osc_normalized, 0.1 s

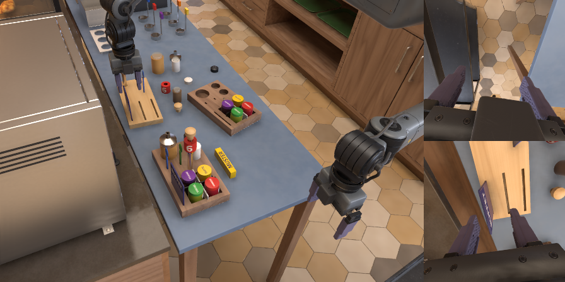R 559 -377 135, 0 1 -100, -100 4 0, 52. L 255 298 179, 0 0 -100, 0 -100 0, 94. Base. Camera 698 591 851, -30 -64 -71, -92 38 5

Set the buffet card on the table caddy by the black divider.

[0.012, -0.004, -0.003, 0.000, 0.000, 0.000, -0.11, 0.000, 0.000, 0.000, 0.000, 0.000, 0.000, -1.00, 0.000, 0.000, 0.000]
